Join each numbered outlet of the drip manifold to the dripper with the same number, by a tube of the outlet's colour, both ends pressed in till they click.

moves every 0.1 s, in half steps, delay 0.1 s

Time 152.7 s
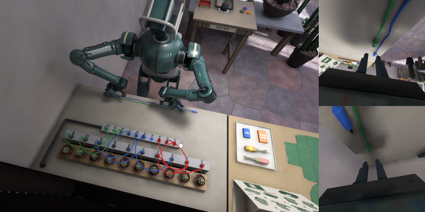C560 R412764433431571514480500402023e389681435 L557764400569571485521500598022e574683379

R500504500 L500504500
R503522501500502500500 L503520501
R505540501 L504538502
R503546501 L501544502
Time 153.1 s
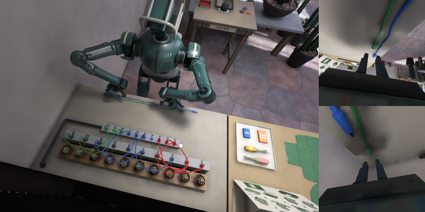C560 R412768433431571515479500402023e390684433 L557768401569571485521500598022e573686379

R500540500e507534489 L500540500
R500526500500500500500e497530502 L498526497
R500512500e493522509 L499512494
R499504498 L499506494
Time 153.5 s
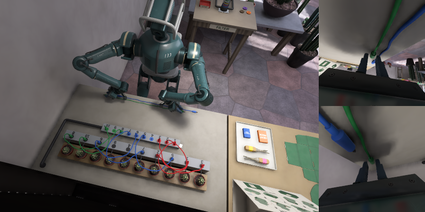C560 R412774433431571515479500402023e390690432 L557774400569571485522500598022e571690378

R500504500 L500506496
R500510500 L499508498500498500500
R500510500 L500510500
R500506500
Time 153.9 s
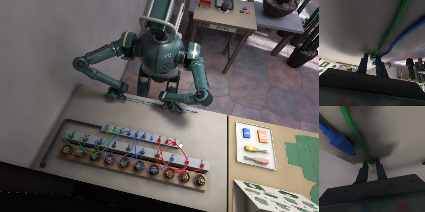C560 R412776433431571515479500402023e390691432 L557776399569571485521500598022e571691378

hold
hold
R500502500500500500478 L500502500500500500478
hold
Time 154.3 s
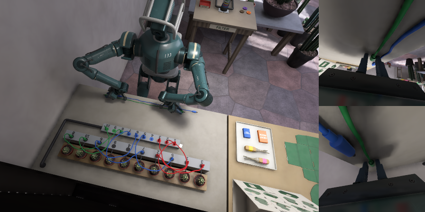C560 R412776433431570515479500402023e391692432 L557776400569571485521500598021e571691378

hold
hold
hold
hold
R500488496497500495500 L498488497500500504500
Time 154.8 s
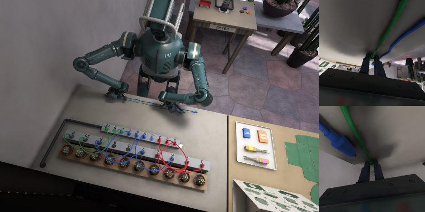C560 R412776433431570515479500402013e391692432 L557776400569570486521500598013e571691378

R500460493493502488500 L494460494501498513500e528456504
R497440483491506480500e456460579 L483438487500496523500
R490438467486508473500e446476613 L468438470498494532500
R480446451483508468500e453498625 L457444455500492535500
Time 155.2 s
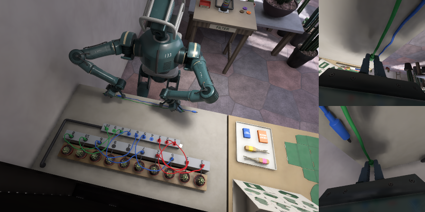C560 R412767430439578513476497403013e385686441 L554767397560579487519502598013e577683379

R475452443482510466500 L453450449501490537500
R474454441482510466500 L452454447499490538500
R476452440482508466500 L452454447499492538500
R477454442482508466500 L450454446499492538500
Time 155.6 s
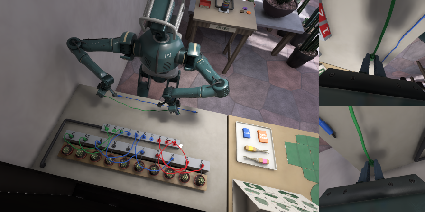C560 R406755416465593505467492406013e377686468 L543755385534593490509508599013e593674385

R477458442482508466500 L450454446499492538500
R479460445482508466500 L448456447500492539500
R484462449482508466500 L445458447500490539500
R487468454482508466500 L444460445499490538500e518500508
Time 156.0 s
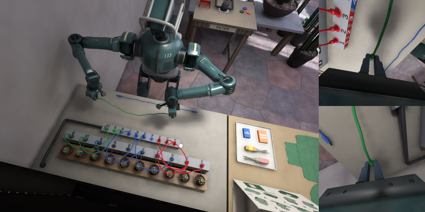C560 R402747405486599495459490409013e376686474 L533746375510599491501509600013e599673388

R489472458482510466500 L442460446497492539500e513500506
R491474461481510465500 L440462445497492539500
R495476464481508465500 L440464445499492538500
R494478466482508466500 L439462443500492539500
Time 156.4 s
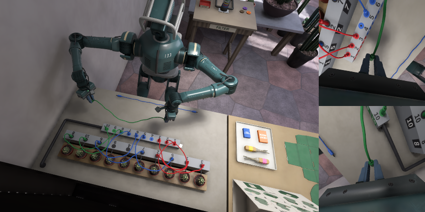C560 R400740395514597481450491414013e376688479 L519737361480597489491509599013e602675389

R494478466482508466500 L439462443500492539500
R494476466484508465500 L440462445500490539500
R493476465484510465500 L440462445499490538500
R502478464482512466500 L431462446498488536500
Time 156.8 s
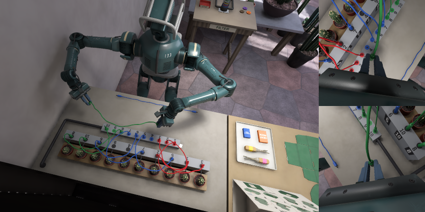C560 R399736389534589470443494418013e376688480 L507730350457589487483506598013e601678387

R513482462482516469500 L416464448498486536500
R530492464486520476500 L403472458498480532500e446502479
R548502467490522483500 L393482468497476523500
R563512470491526489500 L389490482496474514500
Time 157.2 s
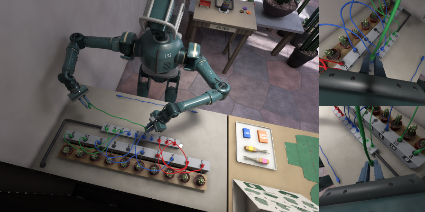C560 R405733380546576454431498428013e376689481 L486723339438575477467502595013e589680382

R569520471494528494500 L387498490498472508500
R574524472496528498500 L387506493499472505500
R576532471498528497500e501486467 L388514492498472504500
R575544470498526497500 L398532484498472504500
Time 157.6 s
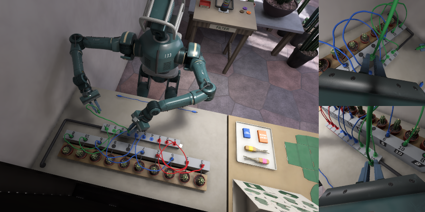C560 R419737375539573444419499442013e376689479 L465723337440572466452501587013e572678380

R571560467496524498500 L412554473499474503500
R563572461497522499500 L428576461499478503500
R552570446499520498500 L440584457498480501500
R536552435499514498500 L457580463498484501500
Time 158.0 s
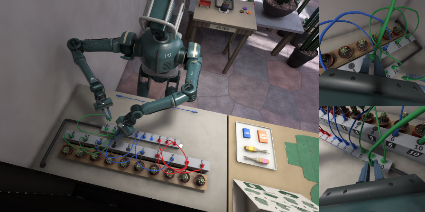C560 R435752366530571437410500457013e378688459 L446737329446571455436500577013e544686382

R516526428497510499500e523504421 L473562474498490501500
R499506443 L489540486
R497498472 L497518495
hold
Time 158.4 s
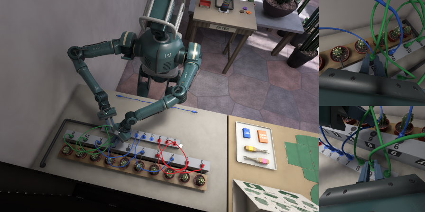C560 R437756355528571435408500461013e382688448 L442747325447570452433500574013e537692384

hold
hold
hold
hold
